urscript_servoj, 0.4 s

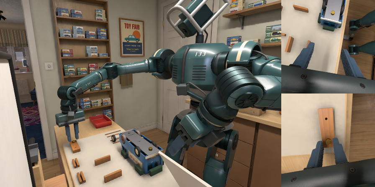R joints 84 35 -100 60 -88 76 -65, 586 -280 49, 0 0 -100, 100 1 0, 22. L joints 65 60 -61 100 -71 81 -61, 447 212 166, -6 -57 -82, -99 13 -1, 60. Torso joints 445. Base. Camera 773 432 390, -63 -75 -21, -76 64 -2
servoj([1.4629, 0.6035, -1.7367, 1.0451, -1.5273, 1.3318, -1.1358]) # right
rq_move(203) # right
servoj([1.1269, 1.0446, -1.0633, 1.7434, -1.2419, 1.4159, -1.0724]) # left
rq_move(115) # left
set_torso([0.445])
set_base([0.000, 0.000, 0.0000])

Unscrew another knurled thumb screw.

servoj([1.6003, 0.6229, -1.7428, 1.2682, -1.4969, 1.4266, -0.4896]) # right
servoj([1.1276, 1.0455, -1.0643, 1.7436, -1.2411, 1.4154, -1.0732]) # left
set_base([0.000, 0.000, -0.0001])
